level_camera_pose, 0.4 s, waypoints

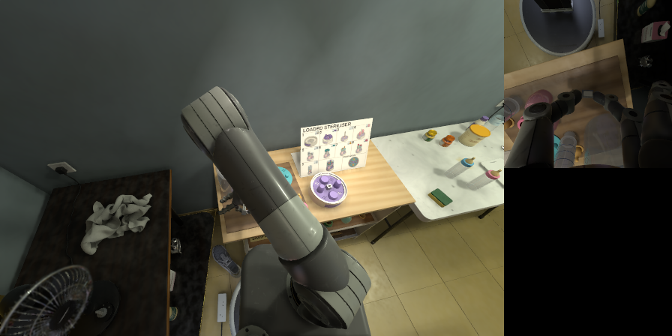R -30 905 389, -3 99 -11, -99 -2 12, 18, tips 0 -23 176, 30 115 165, 0 18 178, -30 118 163. Camera 1035, 0 82 57, 100 0 0
R492726347497599489401498512018t500500500i500500500m500500500r500500500

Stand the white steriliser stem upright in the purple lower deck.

R493725353497600491401498512015t500501499i500505495m500499499
